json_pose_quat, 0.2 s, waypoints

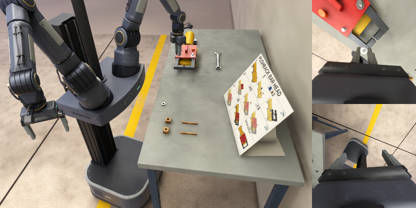R 98 -451 1075, 0 0 -100, -76 -65 0, 110. L 260 432 963, 0 -1 -100, 77 -64 0, 21. Base. Camera 750 -823 1712, -36 67 -65, 90 42 -7
{"right": {"position": [0.098, -0.451, 1.075], "rotation": [0.000, -0.907, 0.420, 0.000], "gripper": 0.110}, "left": {"position": [0.260, 0.432, 0.963], "rotation": [0.003, 0.905, 0.426, -0.001], "gripper": 0.021}, "base": [0.000, 0.000, 0.000]}

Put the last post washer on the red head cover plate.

{"right": {"position": [0.098, -0.451, 1.074]}, "left": {"position": [0.242, 0.488, 0.960], "rotation": [0.001, 0.881, 0.474, -0.001], "gripper": 0.000}}
